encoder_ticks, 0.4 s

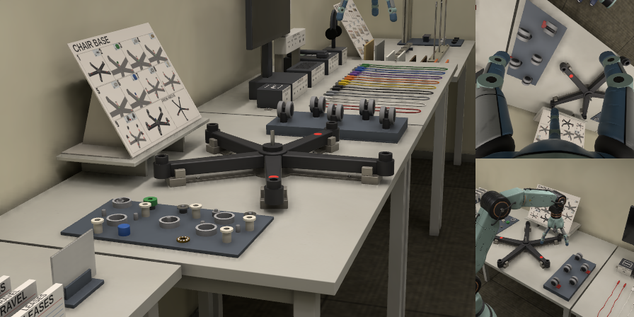R joints 16 20 81 2 72 -107, 500 -142 349, 0 0 -100, 0 100 0, 142, tips 0 -82 147, 71 41 147, -71 41 147. Torso joints 285. Base. Camera 82 1997 582, 34 -90 -28, -94 -35 -2
2231,2270,2973,2072,2869,834,142,0,-82,147,71,41,147,-71,41,147,285,0,0,2048

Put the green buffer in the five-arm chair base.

2230,2270,2973,2072,2869,836,142,0,-82,147,71,41,147,-71,41,147,285,46,54,2048
